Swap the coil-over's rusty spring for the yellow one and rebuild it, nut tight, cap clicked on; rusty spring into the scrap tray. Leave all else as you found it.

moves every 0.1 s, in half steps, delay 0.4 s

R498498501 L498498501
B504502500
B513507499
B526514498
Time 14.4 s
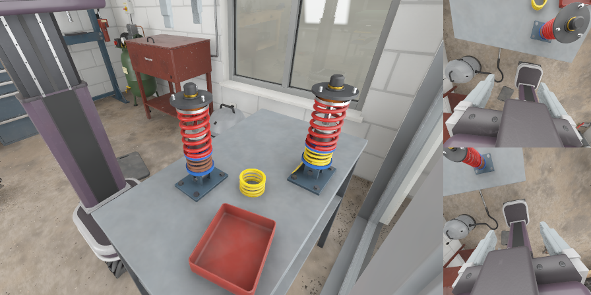C534 R398487383501600500434500425094e350380398 L471512427500600500435500424094e434399449

R508502498 B537521498
B545526498
B549528497
B551528497
L494496501 B547526497
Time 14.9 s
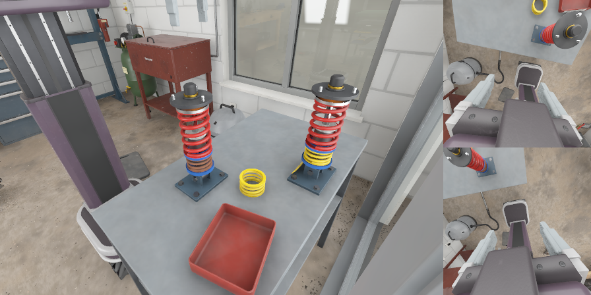C534 R404486381501600500434501425094e357380396 L478511425501600500435501424094e440399447

B540523498
B531517498
B519510499
hold
hold
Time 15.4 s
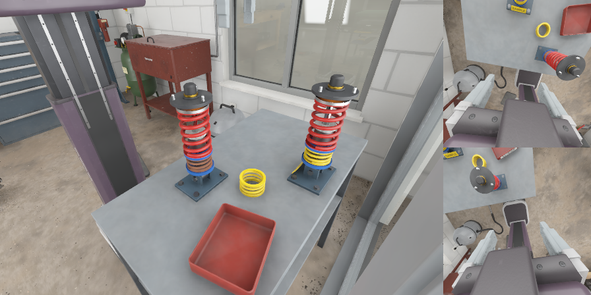C534 R436487374500600500433500426094e385380390 L510512417499600500434500425094e469399440

B500500500
R497504499 L497502499
R508518498e508520498 L508520498e505522497
R508532498e500534500 L508536498e500534500
R500542500e500542500 L500544500e500542500
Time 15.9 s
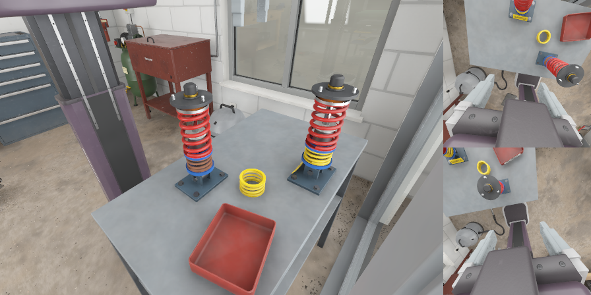C534 R442487373501600500433500426094e394380388 L516511416500600500434500425094e479399438

R494550501e506544499 L494548501e503546498
R492546502e504544500 L492542502e503544498
R497540502e502542499 L497540502e502544499
R498538501e502540499 L498538501e500542500
R498538501e500540500 L500536500e500540500
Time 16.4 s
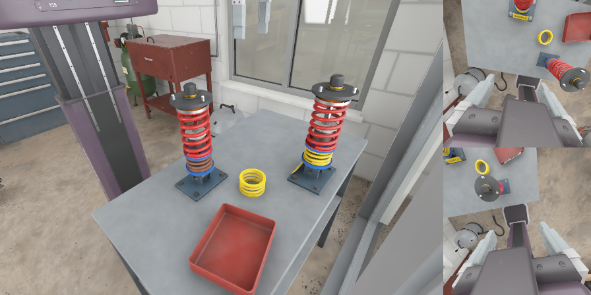C534 R443495372500600500433500426094e396386388 L517520415500600500434500425094e480406437

R500538500e500540500 L500536500e500540500
R497538499e500540500 L498538501e500540500
R496538500e500540500 L497538499e500540500
R497536502e500540500 L496536500e500540500
R498528501e494538501 L498528501e497534502
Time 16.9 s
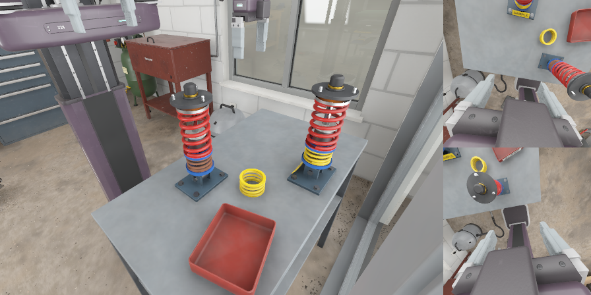C534 R442507372501600500433500426094e397398388 L517532415500600500434500425094e480417437

R498514501e492526502 L498514501e495522503
hold
hold
R497500499
hold
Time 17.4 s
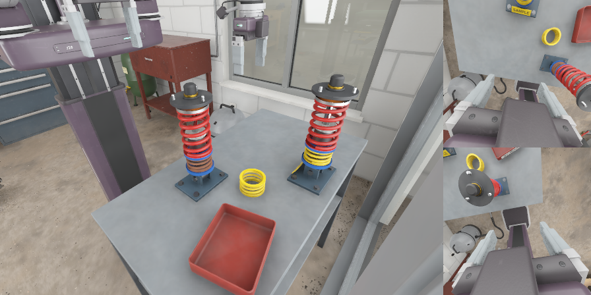C534 R442516372501600500433500426094e396409388 L517541415500600500434500425094e480428437

hold
R510500501500496500500 L495496499500506500500
R528502504500488500464 L491492496500514500460
R551506505500478500500 L486490492500522500460
R571512507500470500500 L484488488500530500460
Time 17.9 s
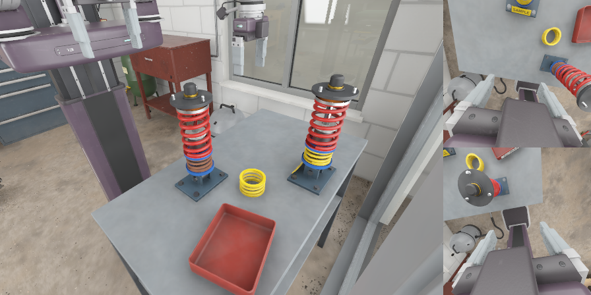C534 R442516372501600500433500426094e396410388 L517541415500600500434500425094e480429437

R584518509500466500500 L481486488500536500500
R588522509500466500500 L481484488500536500500
R587532507501466497500 L481484488500536500500
R585542506501466497500 L480484489500536500500
R566554506501470497500 L479484487500536500500
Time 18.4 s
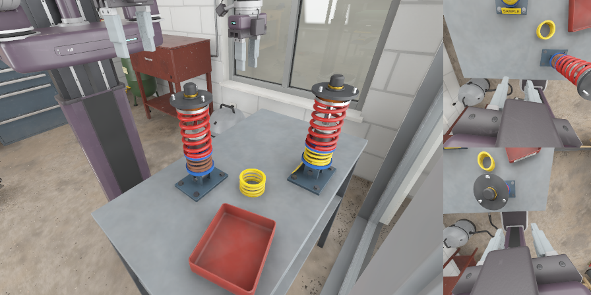C534 R458519374499600500451500413058e408416387 L514539413500600500418500442037e477427437

R544566504501474497500 L480484486498536501500
R523558503499482498500 L482486489498530501500
R505540501 L484488493500522500500
R498522501 L490492494500514500500
R496508500 L494496497500506500500
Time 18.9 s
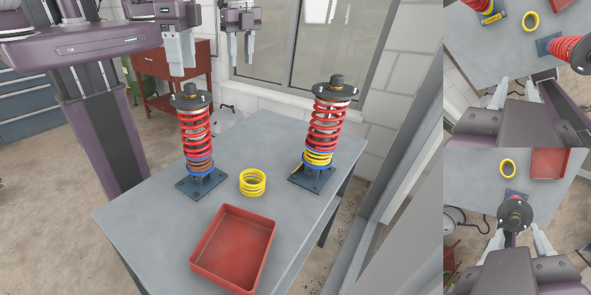C534 R478530375499600500476500403058e424427386 L509535410500600500404500471037e473424436

hold
R497498499
hold
hold
hold
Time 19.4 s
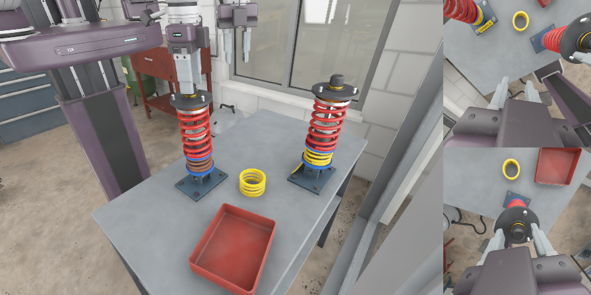C534 R480538376500600500481500402058e429434385 L507533408500600500401500486037e471423436

hold
R496498500
R496496500 L496496500
hold
hold
R496500500
R493506500
R491510501
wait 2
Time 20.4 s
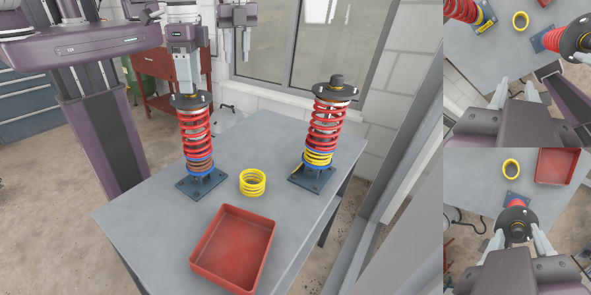C534 R479538376500600500481500402058e429434385 L507533408500600500401500485037e471423436

hold
R497498499500500500460
R497500499500500500460
R497500499500500500460
R497500499500500500490
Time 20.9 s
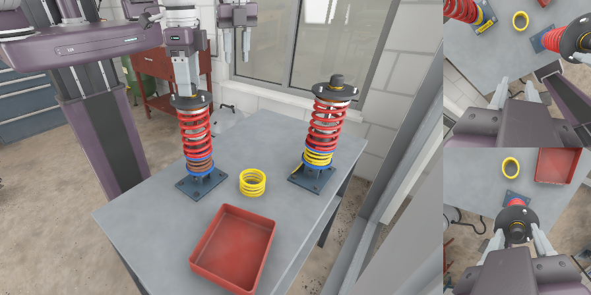C534 R478540376500600500481500402058e429434385 L507533408500600500401500485037e471423436

R497500499502500499490
R497500499502500499490
hold
hold
R497490499
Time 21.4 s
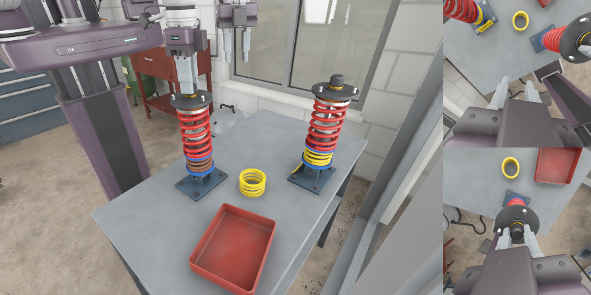C534 R478540376500600500482500402029e429434385 L507533408500600500401500485037e471423436

R497476499
R497462499 L494496497500504500500
R496460500 L487494489500514500500
R492460491498504501500 L480490482500524500500
R489464474498508501500 L473488474500530500500
R482482450500514500500 L470488469500534500509
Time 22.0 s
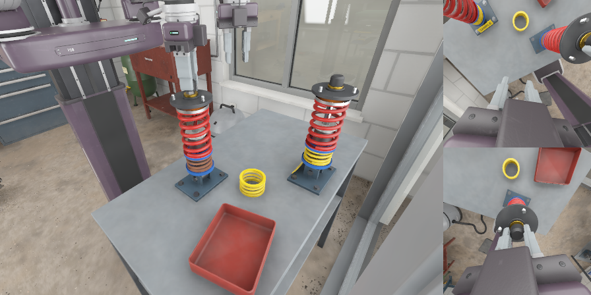C534 R478536375500600500481500402029e428433385 L507533408500600500401500486037e471423436

R474506423500520500500 L469488467500538500500
R471528410500524500500 L470488469500536500500
R470542409500524500500 L470488469500536500500
R470554413497524499500 L470490469500538500500
R472560419497522499500 L470490469498536501500
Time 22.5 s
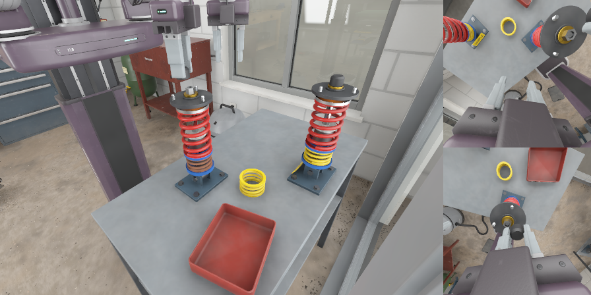C534 R475530365500600500471500404029e423429380 L500530401500600500401500516046e466422433

R475568425497520499500 L468492470498536501500
R476574426497520499500 L468492470500536500500
R476578431499518498500 L470494469500536500500
R479582436499516498500 L470496469498536501500
R481588444497514499500 L470498469498536501500
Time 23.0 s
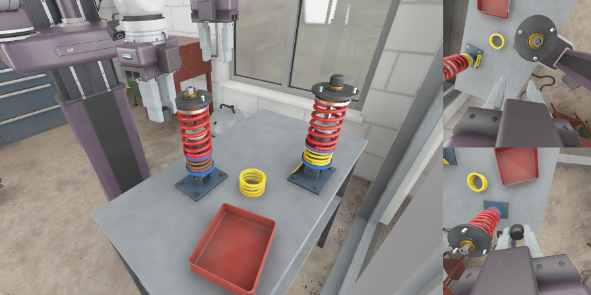C534 R468543343499600501453500412029e424436368 L494528392500600500411500546046e462421430

R482590450497512499500 L470500469500536500500
R485594455497512499500 L470506469500538500500
R487596461499510498500 L471510470498536501500
R488600468499508498500 L474520476498534501500
R490602476497506499500 L480530482500534500500
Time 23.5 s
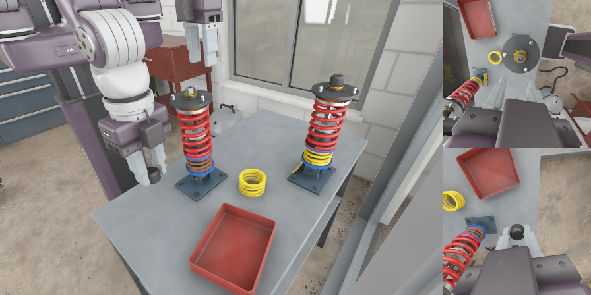C534 R463566325499600501440500420029e427453354 L486528383500600500432500574046e458422426

R494602482 L488534488500526500500
R497598490497502499500 L495532496498512501500
R498584497 L498522501497516499500
R499562503 L498508504499538498500
R500542504 L498500504500560500500
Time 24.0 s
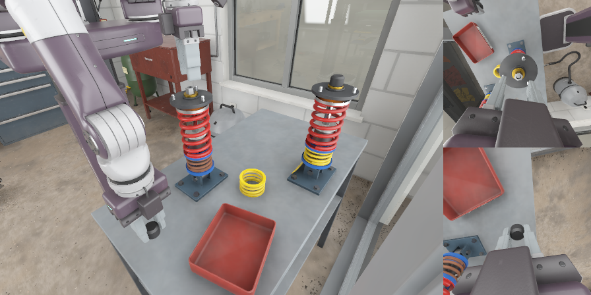C534 R460593316499600501434500425029e427479345 L479533376500600501461499592046e456426420

R499526503499500498500 L499498503500576500500
R499514503 L501498502498586501500
R501504502 L501498502498590501500
L499498503500568500500
L498498501500532500500
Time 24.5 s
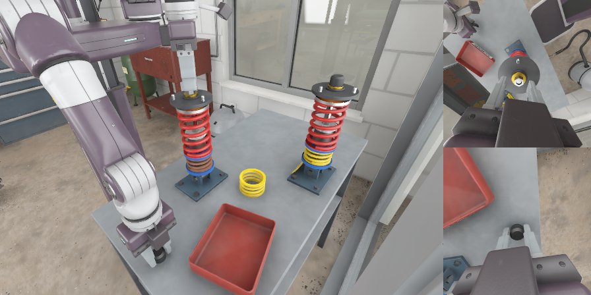C534 R459611315499600500433500426029e426501345 L479538376500600500497500600046e457429417

hold
hold
hold
hold
R499502503
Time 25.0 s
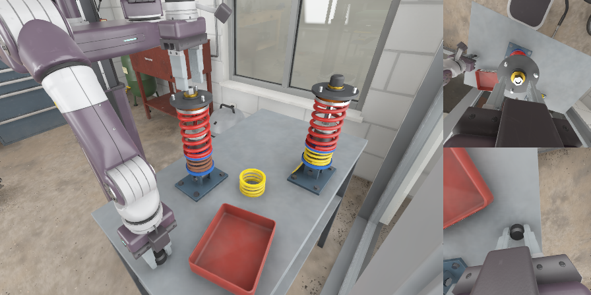C534 R459612314499600500433500426029e425503346 L479537376500600500551500586046e457429417

hold
L502498503
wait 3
R499502503499500498514 L499504503499508498500
L498508504499514498500
L496510505500520500500
R501494502 L496512505500524500500
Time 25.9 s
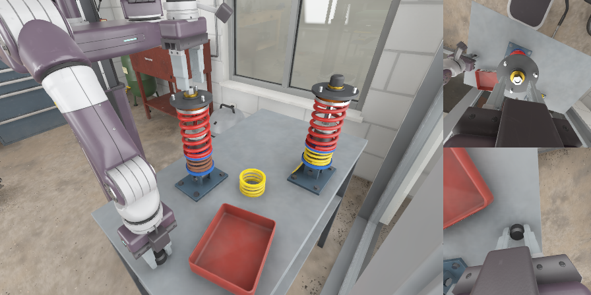C534 R459612314499600500433500426029e425503346 L479537376500600500551500586046e457429417

R499474503 L497512506500520500500
R499450503 L497510506500512500500
R500424504 L497506506
R502406508501498502500 L498502504500500500460
R503396512501496502500 L499498503500500500460
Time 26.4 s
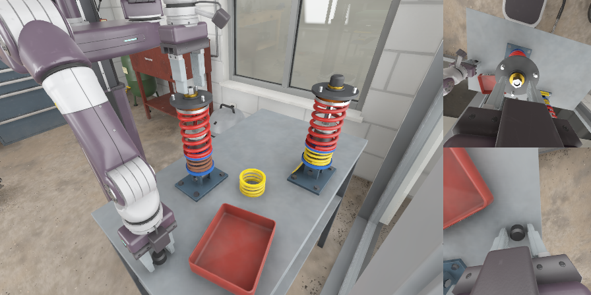C534 R460612314500600500433500426043e426500345 L479540376500600500564500577046e457430416

R503396517 L499498503500500500460
R505396516501496502500 L502498503500500500482
R507394517501496502500
R506396518501496502500
R507396519501496502500 L502498503500496500500
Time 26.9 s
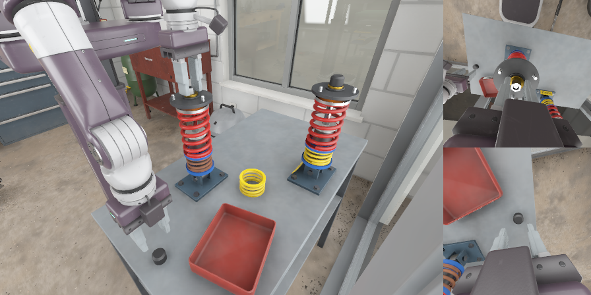C534 R460592316500600499434500425043e427480345 L478542377500600500567500574018e457430416

R507398519501496502500 L502498503500474500500
R508396518501496502500 L502498503500448500500
R508396518503496501500 L502498503500422500500
R508400518503496501500 L502498503500404500500
R506420518501496502500 L502498503500398500500
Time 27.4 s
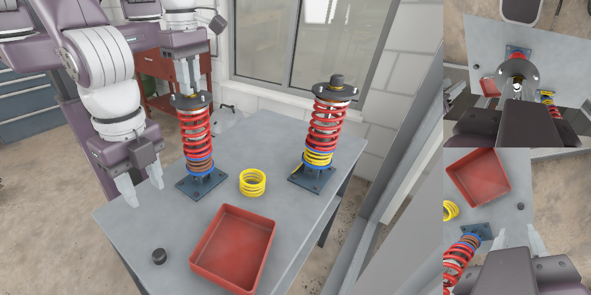C534 R462564320500600499437500423043e425456350 L478542377500600500566500575018e458431416

R505440513 L502498503500396500500
R502468508501498502500 L502498503500396500500
R500490504 L502498503500396500500
R500498504500500500500 L503498505500396500500
L501498506500396500500
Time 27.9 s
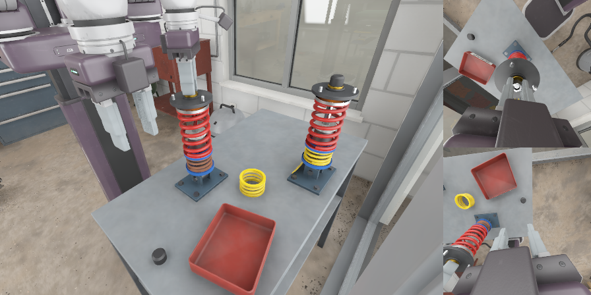C534 R464538324500600500440500420043e420438358 L478542377500600500499500600018e458431416

R499498503 L501498506500396500500
L501498506500396500500
L501498506501396502500
L501498506501396502500
L501498506501398502500
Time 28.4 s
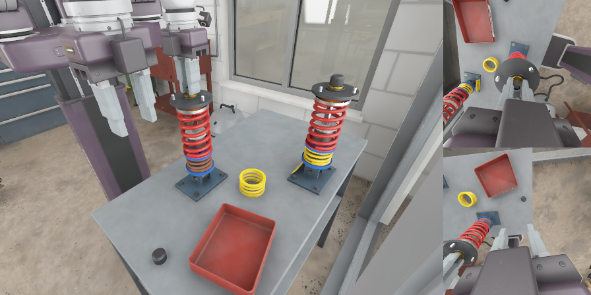C534 R464535325500600500440500420043e419436359 L478542376500600500416500554018e458430416

L500498504501396502500
L500498504501396502500
L500498504501396502500
L500498504501396502500
L500498504501394502500
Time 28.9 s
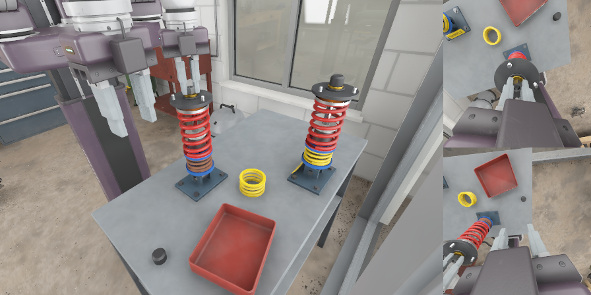C534 R464535325500600500440500420043e419436359 L478542376500600500412500452018e457430416

L500498504501394502500
L500498504501396502500
L500498504500396500500
L500498504500396500500
L500498504500396500500
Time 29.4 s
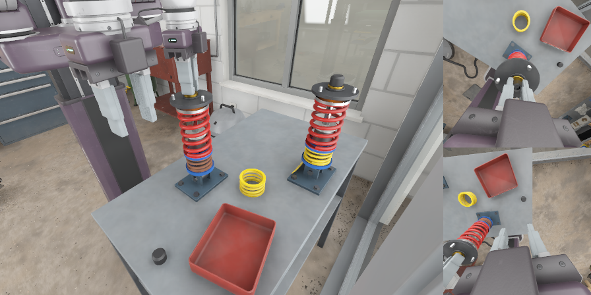C534 R464535325500600500440500420043e419436359 L478541376500600500482500402018e457431416

L500498504500396500500
L500498504500396500500
L500498504500396500500
L500498504500396500500
L500498504500404500500
